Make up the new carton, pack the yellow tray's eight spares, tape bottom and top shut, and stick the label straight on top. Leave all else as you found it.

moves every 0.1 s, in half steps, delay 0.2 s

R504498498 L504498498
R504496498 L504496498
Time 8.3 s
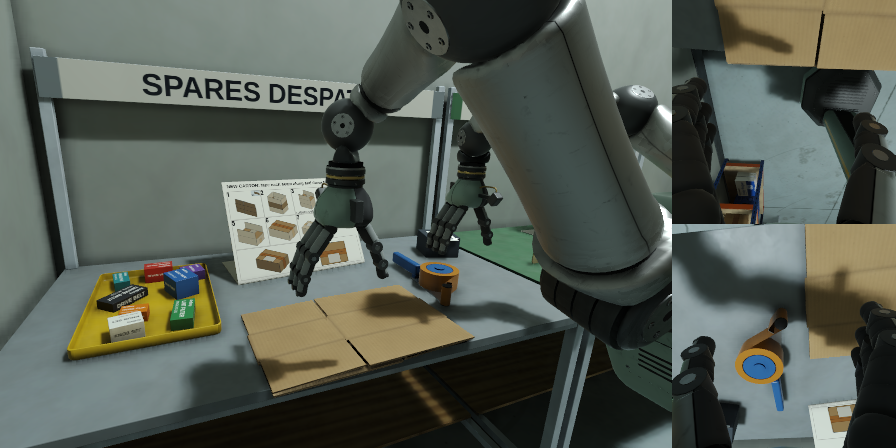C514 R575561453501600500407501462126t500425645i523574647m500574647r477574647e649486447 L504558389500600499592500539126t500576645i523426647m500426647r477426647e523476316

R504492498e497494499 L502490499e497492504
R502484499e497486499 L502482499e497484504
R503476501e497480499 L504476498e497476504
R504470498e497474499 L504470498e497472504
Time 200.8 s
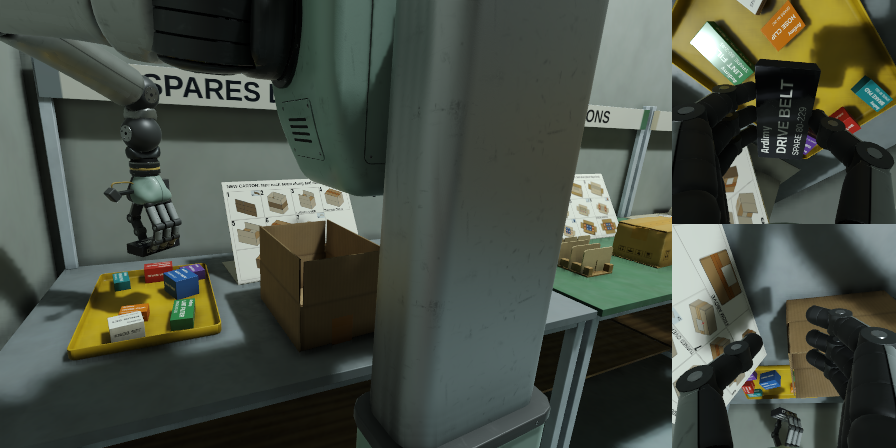C514 R520539499484598492545500411040t500471645i523528647m500528647r477528647e603462492 L403563448500600500413500549043t500530644i523470647m500470647r477470647e382461383

L604456487500546500500e518468535
L604456487498546499500e521470540
L604458487498544499500e526470547
L603466488500536500500e534464553
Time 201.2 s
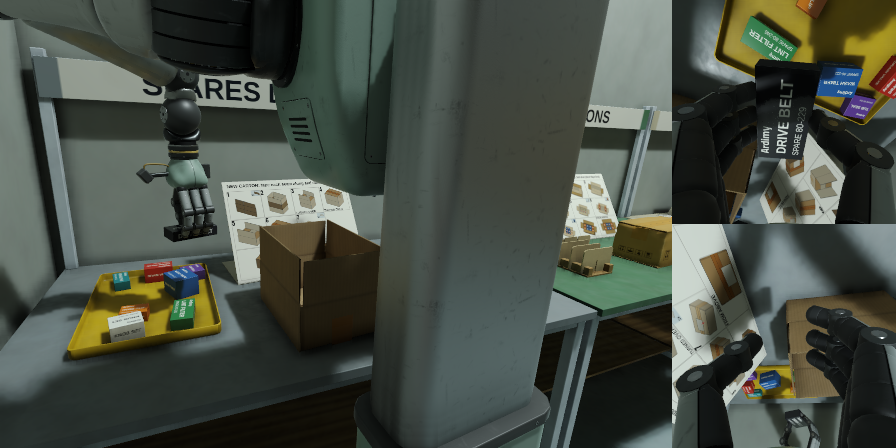C514 R520539499484598492545500411040t500471645i523528647m500528647r477528647e603462492 L426553445500600500435499576043t500530644i523470647m500470647r477470647e385454389

L601474487500526500500e543454558
L602484485498516499500e546466564
L601494487e550484569
L599500486
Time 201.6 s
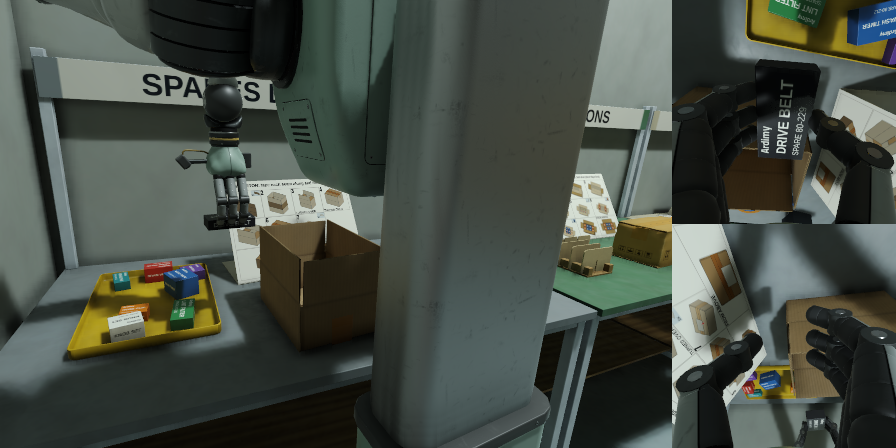C514 R520539499484598492545500411040t500471645i523528647m500528647r477528647e603462492 L448548443499600500452499588043t500530644i523470647m500470647r477470647e394445402

L598502487
L598502487
L599502486
L598500487
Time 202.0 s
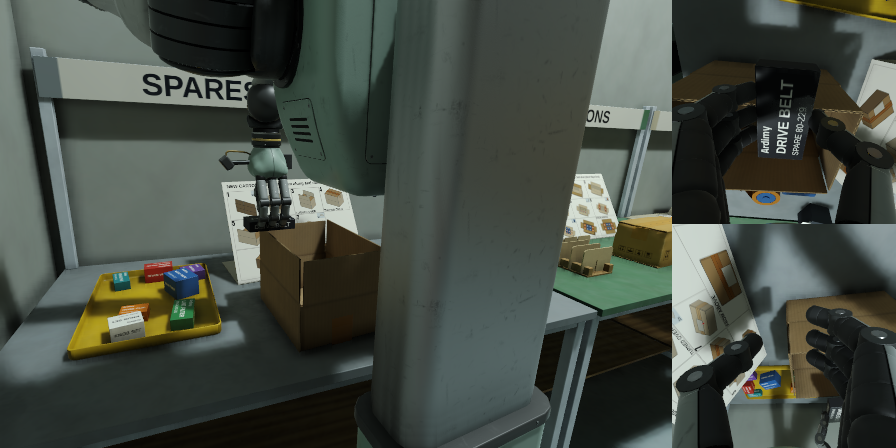C514 R520539499484598492545500411040t500471645i523528647m500528647r477528647e603462492 L470548440500600500452500588043t500530644i523470647m500470647r477470647e407445418

L598502487e586498559
L598502487500500500500e589500555
L597500486e587506548
L566500489
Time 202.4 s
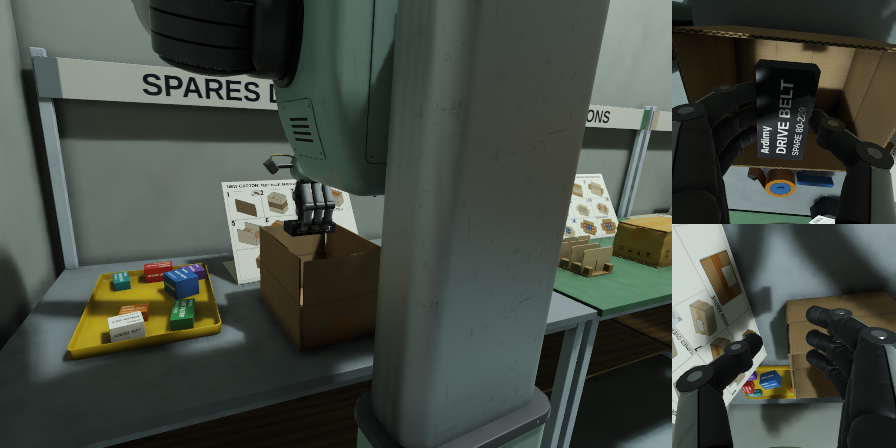C514 R520539499484598492545500411040t500471645i523528647m500528647r477528647e603462492 L492549438499600500452500588043t500530644i523470647m500470647r477470647e426445432

hold
L498498496
hold
hold
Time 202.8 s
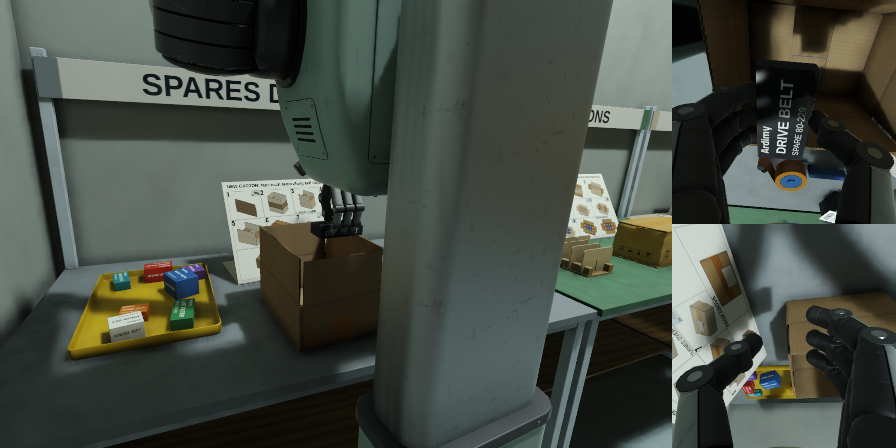C514 R520539499484598492545500411040t500471645i523528647m500528647r477528647e603462492 L501549437500600500452500588043t500530644i523470647m500470647r477470647e434446435

hold
L501546498
L498594499
L498612499
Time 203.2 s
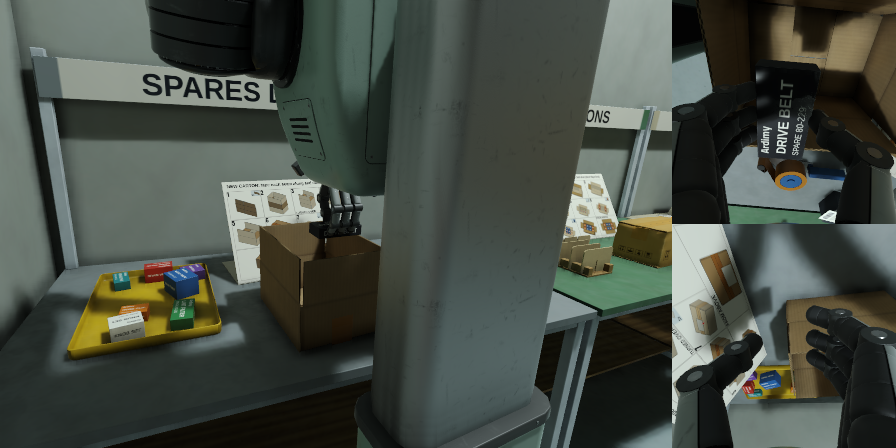C514 R520539499484598492545500411040t500471645i523528647m500528647r477528647e603462492 L501553437500600500452500588043t500530644i523470647m500470647r477470647e435448437

L497610497e518578520
L498610496e511578514
L498606496e512578510
L498602496e512576504
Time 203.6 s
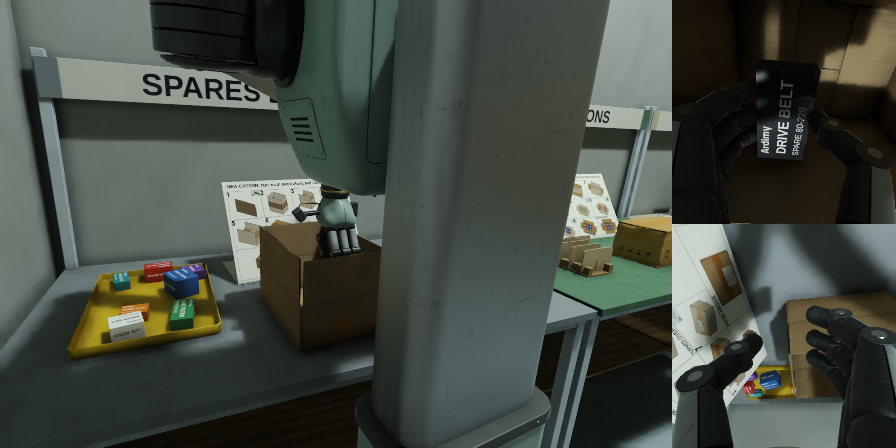C514 R520539499484598492545500411040t500471645i523528647m500528647r477528647e603461492 L501577437500600500452500588043t500530644i523470647m500470647r477470647e438466441

L498588499e509562502
L498568499
L498544499
L500522497
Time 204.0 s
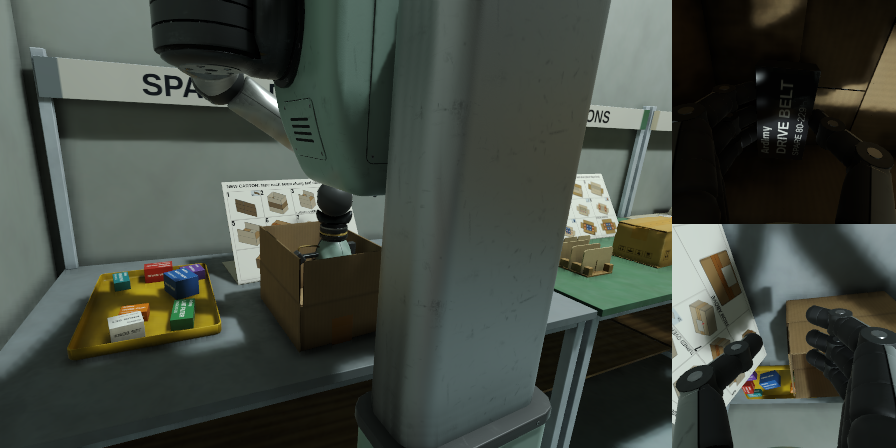C514 R520539499484598492545500411040t500471645i523528647m500528647r477528647e603462492 L501597437500600500453500588043t500530644i523470647m500470647r477470647e441481442

hold
hold
hold
Lt500477493i500514497m500514497r500514497
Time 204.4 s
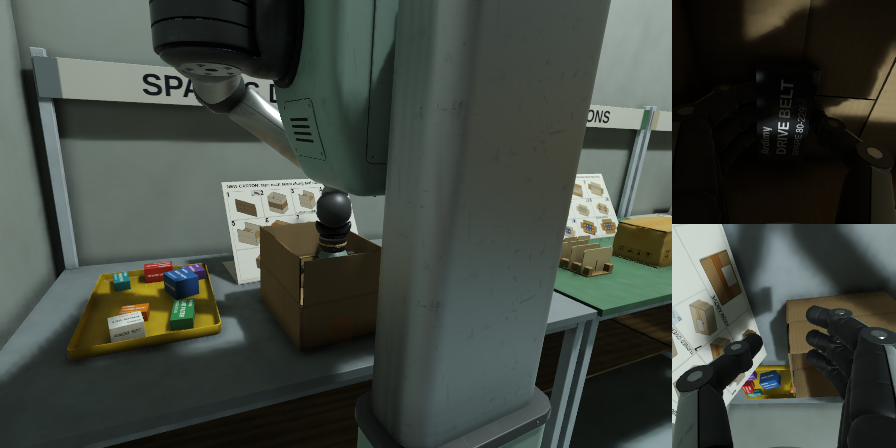C514 R520539499484598492545500411040t500471645i523528647m500528647r477528647e603462492 L501600437500600500453500588043t500531644i523470646m500470646r477470647e441483442

Lt500492498i500505499m500505499r500505499
Lt500501500i500499500m500499500r500499500
hold
Li500499500m500499500r500499500
Lt500499500i500499500m500499500r500499500
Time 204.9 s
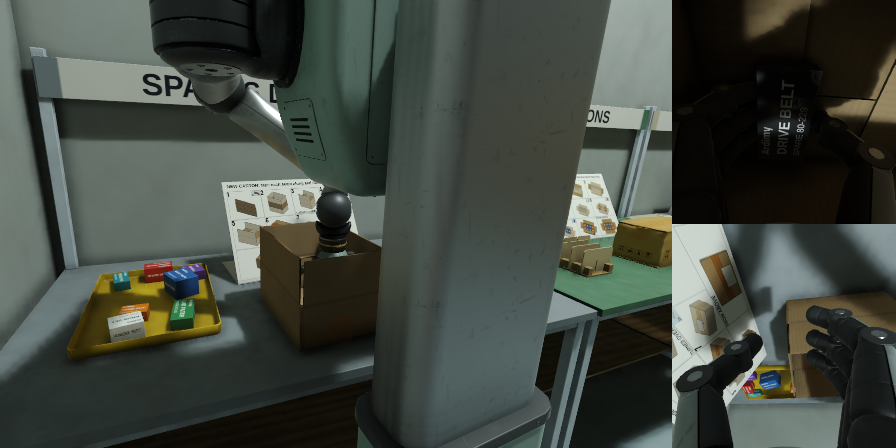C514 R520539499484598492545500411040t500471645i523528647m500528647r477528647e603462492 L501600437500600500453500588047t500533645i523468647m500468647r477468647e441483442

Lt500502500i500497500m500497500r500497500
Lt500506500i500493500m500493500r500493500
Lt500509500i500493500m500493500r500493500
Lt500507500i500495500m500495500r500495500
Lt500503500i500498500m500498500r500498500
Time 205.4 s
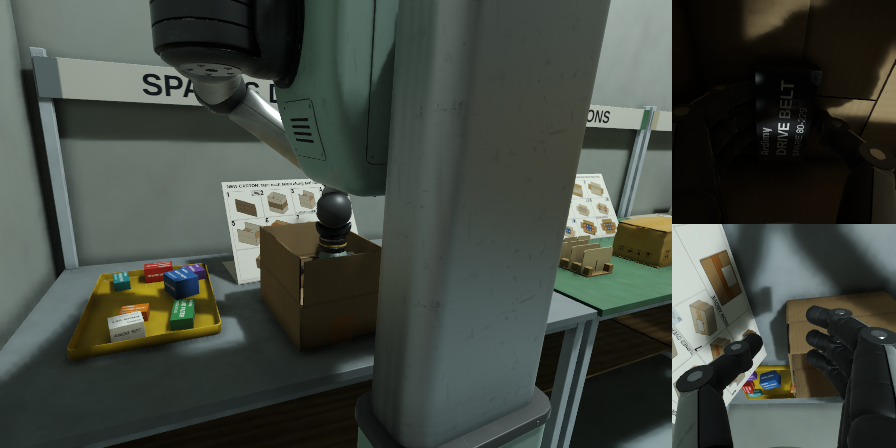C514 R520539499484598492545500411040t500471645i523528647m500528647r477528647e603462492 L501600437500600500453500588054t500536645i523464647m500464647r477464647e441483442

hold
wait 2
L500490497
L500452497
L500410497
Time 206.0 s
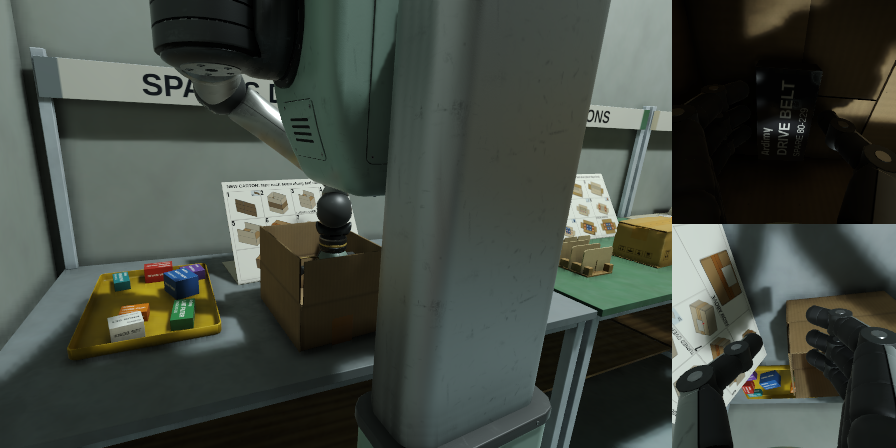C514 R520539499484598492545500411040t500471645i523528647m500528647r477528647e603462492 L501600437500600500453500588062t500541645i523461647m500461647r477461647e441482442

L500390497
L498388496e485416493
L499386494e486414489
L501388496t500502500i500498500m500498500r500498500e487418484
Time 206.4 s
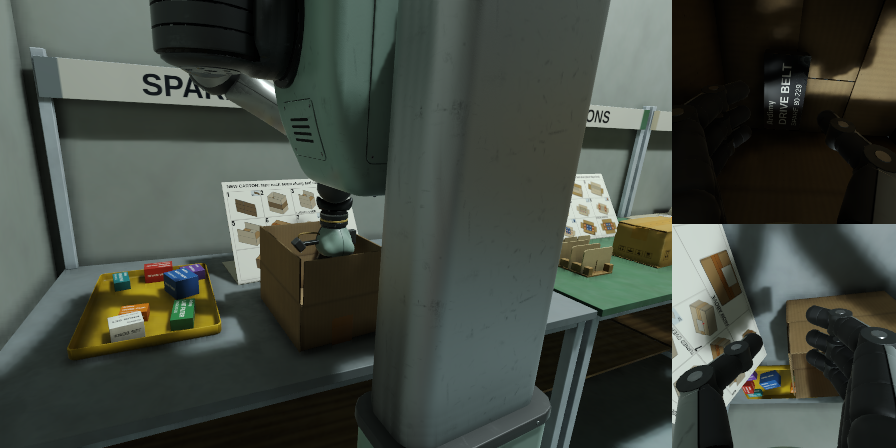C514 R520539499484598492545500411040t500471645i523528647m500528647r477528647e603462492 L501581437500600501453500588062t500541645i523461647m500461647r477461647e438466441

L500388497t500505500i500495500m500495500r500495500
L494392498t500509500i500492500m500492500r500492500
L470418496500502497500t500511500i500489500m500489500r500489500
L440450495501506496500t500512500i500488500m500488500r500488500
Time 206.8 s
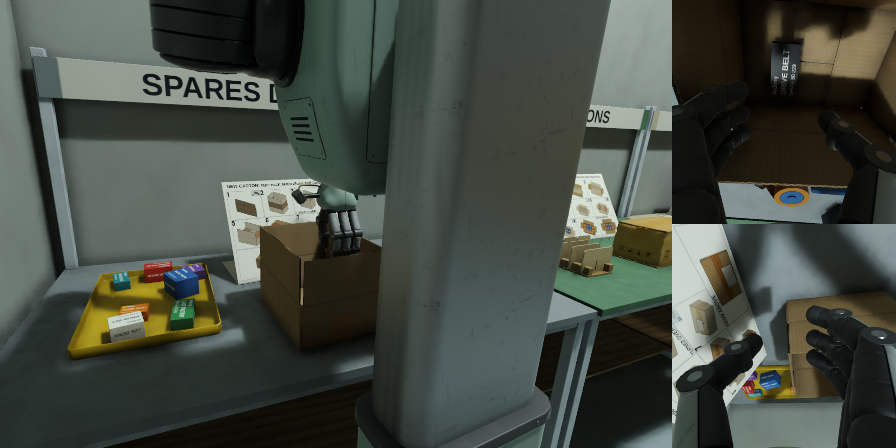C514 R520539499484598492545500411040t500471645i523528647m500528647r477528647e603462492 L500556437500600501452499588067t500543645i523458647m500458647r477458647e434449437

L411476495501508493500t500512500i500488500m500488500r500488500
L394494494502510491500t500512500i500490500m500490500r500489500
L387502493505510491500i500493500m500493500r500493500e382508404
L388502492505510491500t500505500
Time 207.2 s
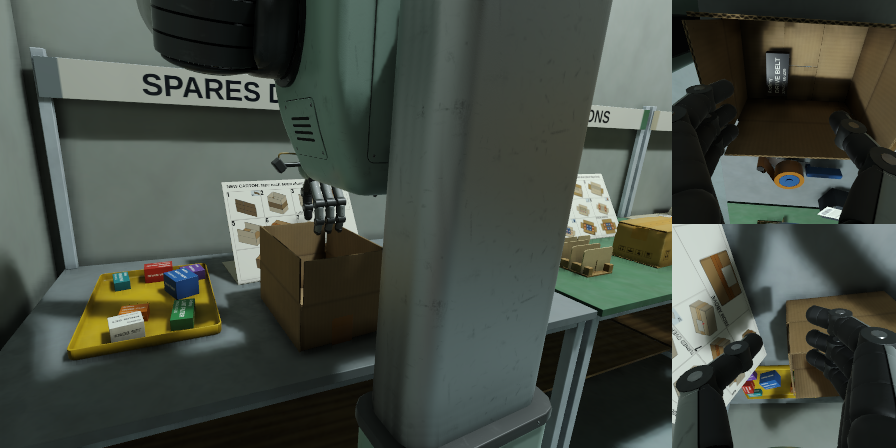C514 R520539499484598492545500411040t500471645i523528647m500528647r477528647e603462492 L486547437504600501457501590093t500556645i523445647m500445647r477445647e412446423

L391502494504510493500
L394506494504510493500
L400516496504508493500
L407530497504506495500e453534412
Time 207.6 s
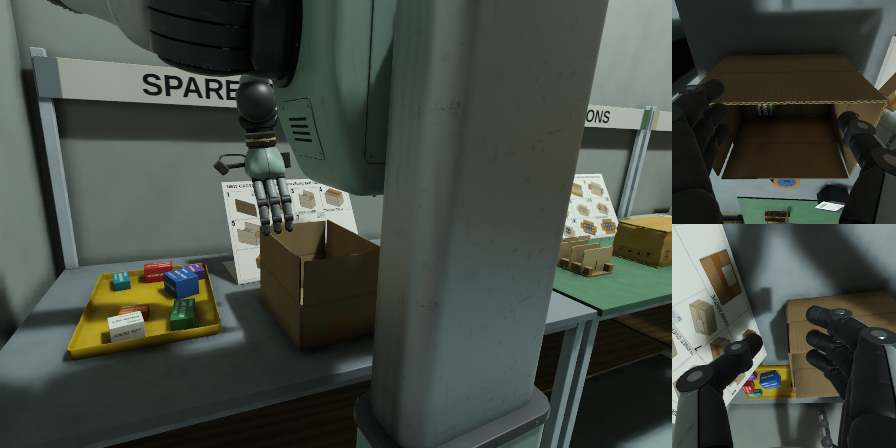C514 R520539499484598492545500411040t500471645i523528647m500528647r477528647e603462492 L461548436511599504464501593104t500561645i523440647m500440647r477440647e390450397

L417544497e468530435
R501500498 L430556497
L437566498
L439570499
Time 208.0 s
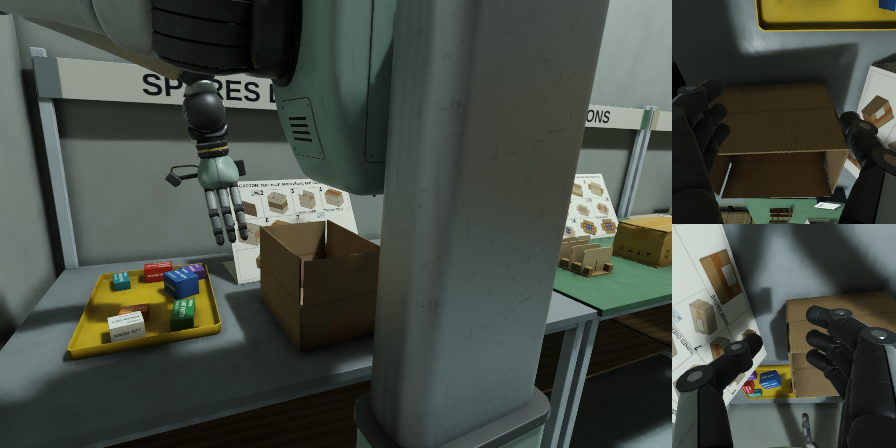C514 R520539499484598492545500411040t500471645i523528647m500528647r477528647e603462492 L442556435515599505467500595105t500562645i523440647m500440647r477440647e382458382

L438572496
L440572495
L440572498503500500500
L444568499e494542485
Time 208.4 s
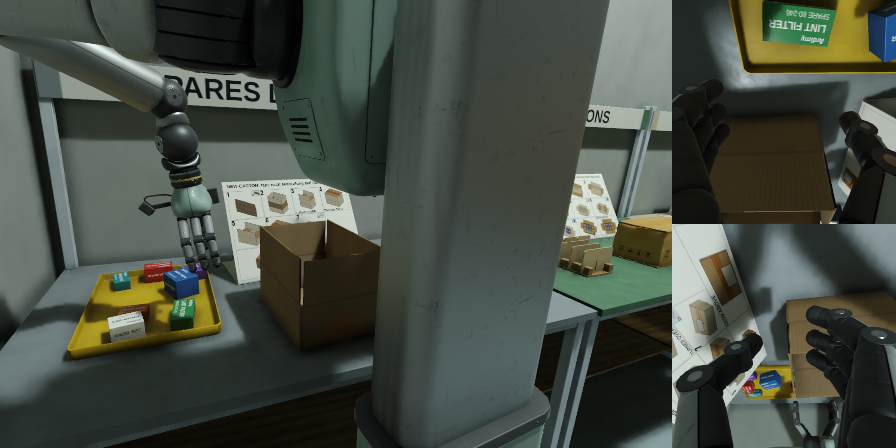C514 R520539499484598492545500411040t500471645i523528647m500528647r477528647e603462492 L428572435515599504467501595105t500562645i523440647m500440647r477440647e380467377

L466542498e498530490
hold
hold
hold
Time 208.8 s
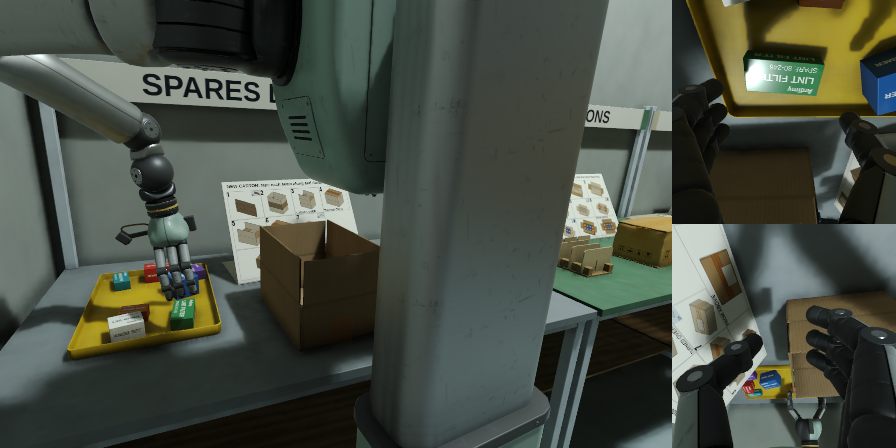C514 R520539499484598492545500411040t500471645i523528647m500528647r477528647e603462492 L418584435515599505468500595105t500562645i523440647m500440647r477440647e379473374

L501498498
hold
L499516494
L499548489
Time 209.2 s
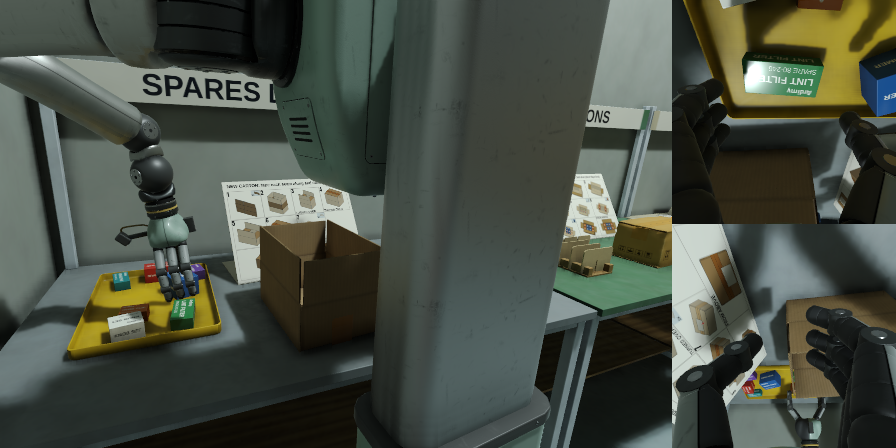C514 R520539499484598492545500411040t500471645i523528647m500528647r477528647e603462492 L418583435515599505468500595105t500562645i523440647m500440647r477440647e379472374

L499562489
L499554494
L501542498
L501538498
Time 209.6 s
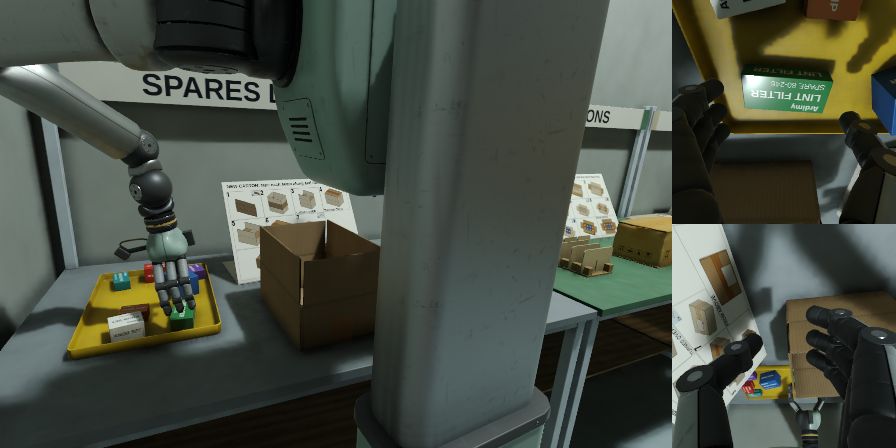C514 R520539499484598492545500411040t500471645i523528647m500528647r477528647e603462492 L418593433515599505468500595105t500562645i523440647m500440647r477440647e380478376

L500528497t500495500i500503500m500503500r500502500
Lt500492500i500506500m500506500r500506500
L501500498t500489500i500509500m500509500r500509500
Lt500490500i500511500m500511500r500511500
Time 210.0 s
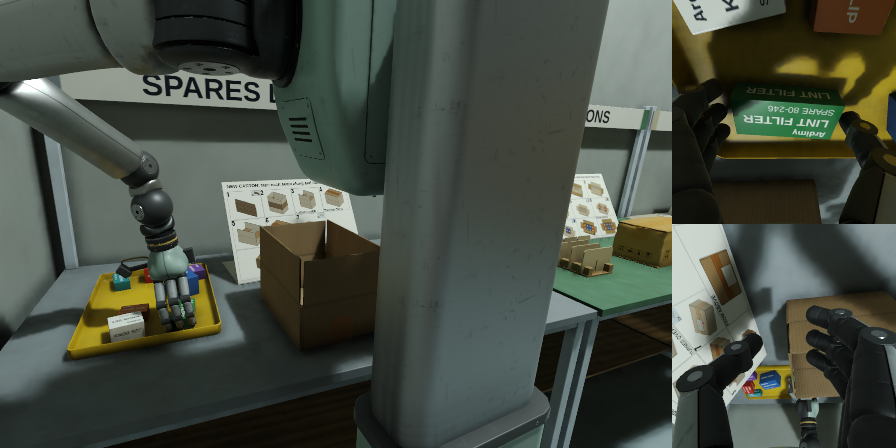C514 R520539499484598492545500411040t500471645i523528647m500528647r477528647e603462492 L418601433515599505468500595102t500560645i523441647m500441647r477440647e380481377

Lt500497500i500511500m500511500r500511500
Lt500493501i500504500m500504500r500504500
Lt500477501i500507501m500508501r500508501
Lt500464498i500511501m500512501r500511501
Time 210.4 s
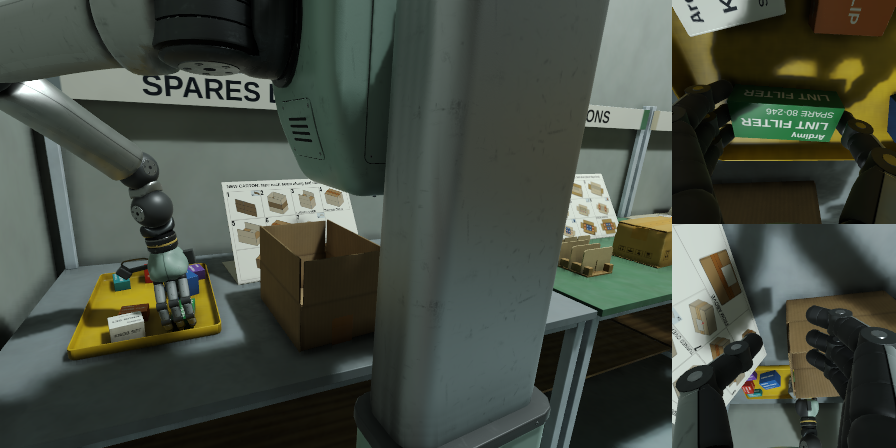C514 R520539499484598492545500411040t500471645i523528647m500528647r477528647e603462492 L418601433515599505468500595091t500558645i523449647m500449647r477449647e380481377

Lt500466498i500513501r500513501
Lt500465495i500519499m500520499r500519499
Lt500467496i500521499m500521499r500521499
hold
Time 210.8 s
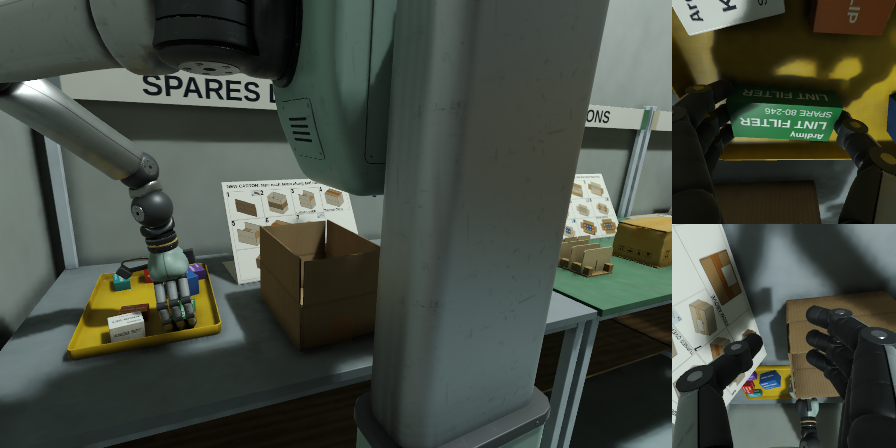C514 R520539499484598492545500411040t500471645i523528647m500528647r477528647e603462492 L418601433515599506468500595089t500553645i523447647m500447647r477447647e380481377

L501474498i500519499r500519499
L501428498
L508396499e492446478
L520390498
L528390497
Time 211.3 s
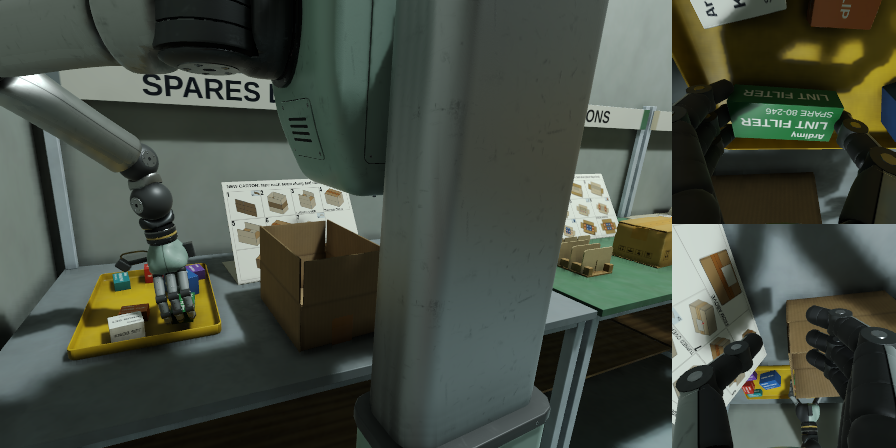C514 R520539499484598492545500411040t500471645i523528647m500528647r477528647e603462492 L418591433515599506467499595089t500554645i523448647m500448647r477448647e379475373

L533390498
L535398498
L540404499497502500500e506452512
L550422499499526502500e512452533
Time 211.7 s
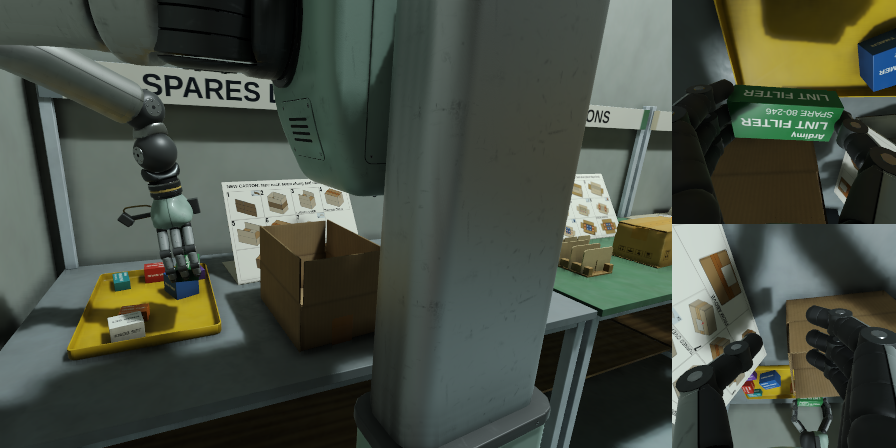C514 R520539499484598492545500411040t500471645i523528647m500528647r477528647e603462492 L424567433515599506467499595089t500554645i523448647m500448647r477448647e379465370

L564446501499570504500
L577466501499600507500
L584476504499608504500
L587482504499610502500e549462604
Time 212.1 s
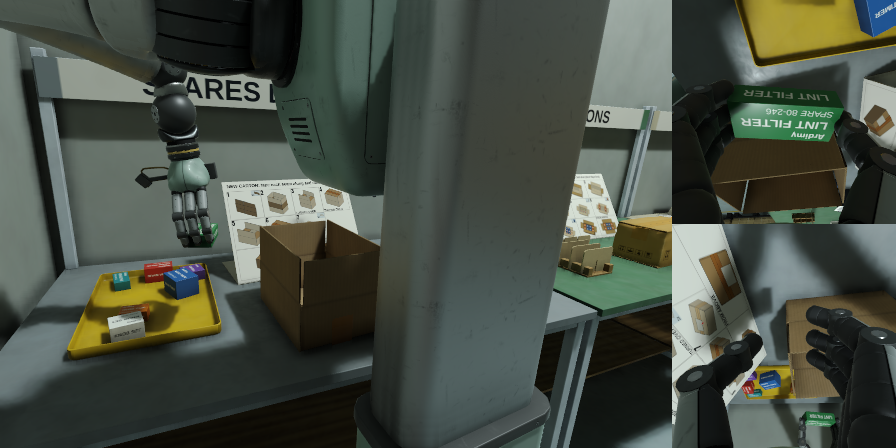C514 R520539499484598492545500411040t500471645i523528647m500528647r477528647e603462492 L435552433513599501501499600089t500554645i523448647m500448647r477448647e382456381

L588484500496610499500
L588486497497592497500
L589490498498564496500
L591496499498538496500
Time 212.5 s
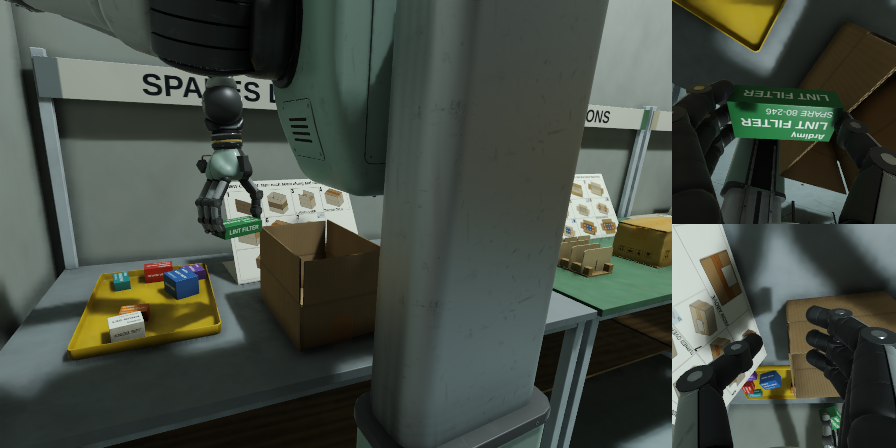C514 R520539499484598492545500411040t500471645i523528647m500528647r477528647e603462492 L454548434508599489574501567089t500554645i523448647m500448647r477448647e394449403

L594500499
L595502500
L595502500e573500565
L595502500500500500500e576502562
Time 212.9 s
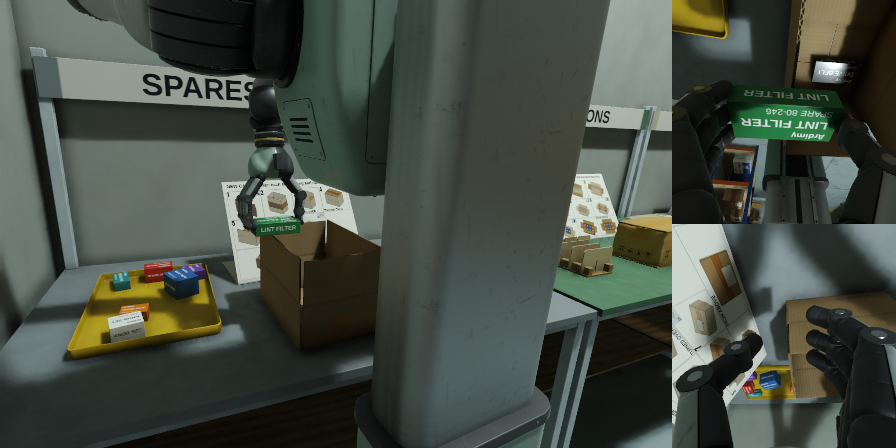C514 R520539499484598492545500411040t500471645i523528647m500528647r477528647e603462492 L475548434507599486588500547089t500554645i523448647m500448647r477448647e408449420

L597502499e577508558
L574502498
L534500497
hold
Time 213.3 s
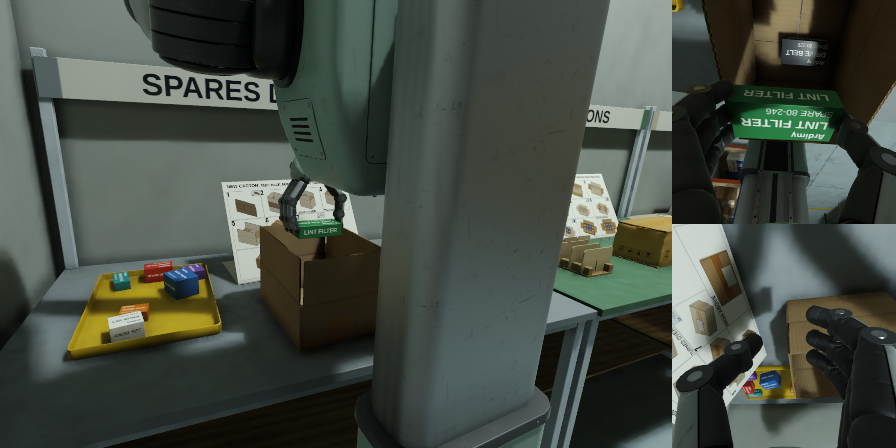C514 R520539499484598492545500411040t500471645i523528647m500528647r477528647e603462492 L496549435507599486588500547089t500554645i523448647m500448647r477448647e424450432

hold
hold
hold
L501546498
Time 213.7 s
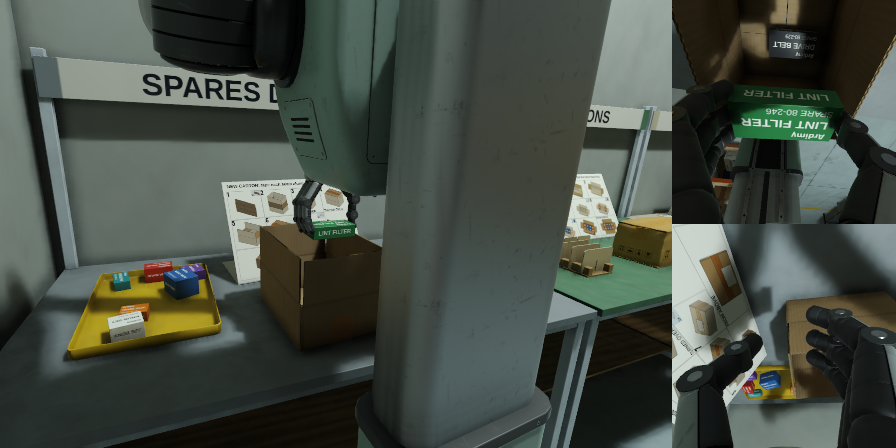C514 R520539499484598492545500411040t500471645i523528647m500528647r477528647e603462492 L498549434507599486588500547089t500554645i523448647m500448647r477448647e425450432

L500594500
L498612499
L497610497
L498610496e516576513
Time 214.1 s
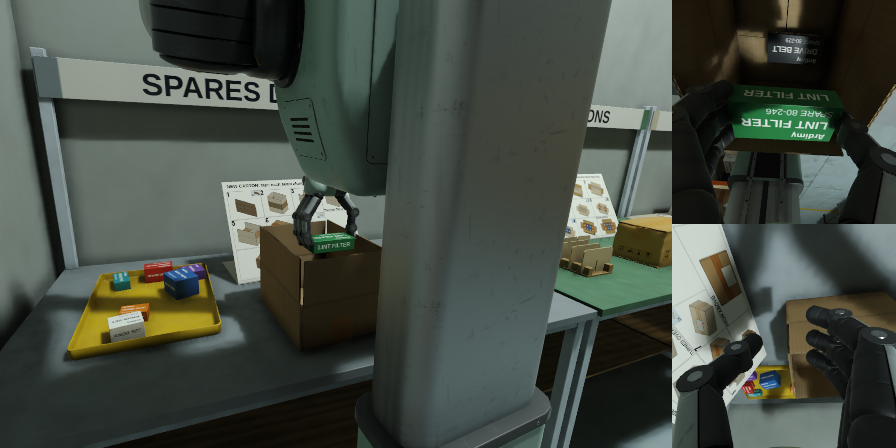C514 R520539499484598492545500411040t500471645i523528647m500528647r477528647e603462492 L498562435507599486588500547089t500554645i523448647m500448647r477448647e427461436

Re496504502 L498604496e515570510
L500582497e512556504
L500560497
L497542497
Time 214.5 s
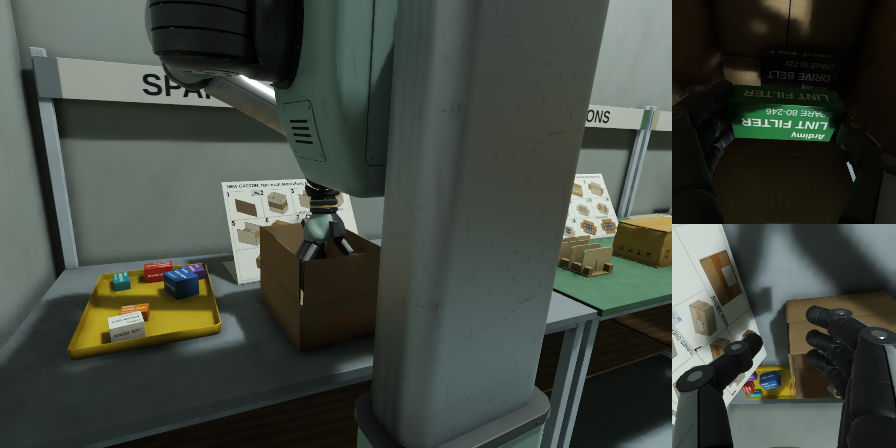C514 R520539499484598492545500411040t500471645i523528647m500528647r477528647e603462492 L498586435507599486588500547089t500554645i523448647m500448647r477448647e430477438

L497530497
L498514499
L500504497
hold
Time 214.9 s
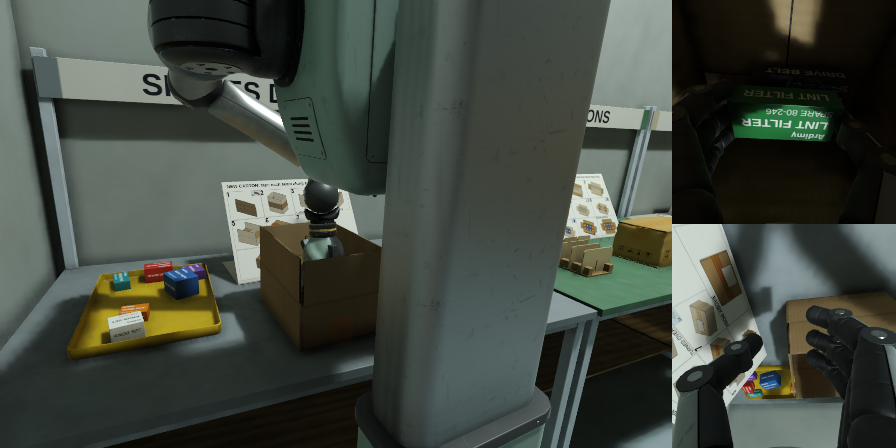C514 R520539499484598492545500411040t500471645i523528647m500528647r477528647e603462492 L498594435508599486588500547089t500554645i523448647m500448647r477448647e431481438

hold
Lt500474498i500514500m500514500r500514500
Lt500491500i500505500m500505500r500505500
Lt500501500i500499500m500499500r500499500
hold
Li500499500m500499500r500499500
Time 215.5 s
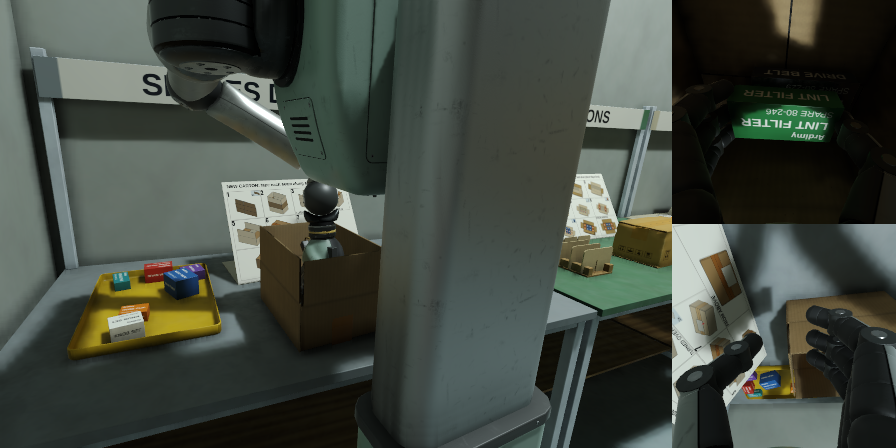C514 R520539499484598492545500411040t500471645i523528647m500528647r477528647e603462492 L498594435508599486588499547090t500555645i523448647m500447647r477447646e430482438

Lt500500501
Lt500502500i500497500m500497500r500497500
Lt500507500i500493500m500493500r500493500
Lt500508499i500492500m500492500r500492500
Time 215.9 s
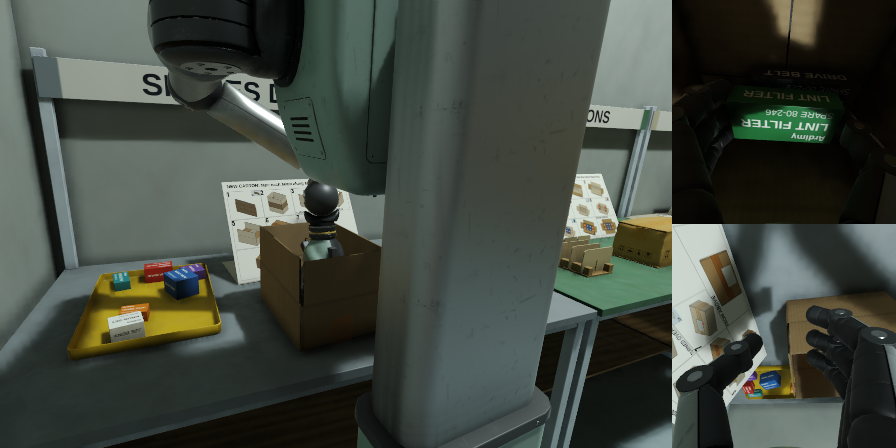C514 R520539499484598492545500411040t500471645i523528647m500528647r477528647e603462492 L498595435507599486588500547095t500557645i523446647m500445647r477445646e431482438

Lt500505500i500495500m500495500r500495500
hold
hold
hold
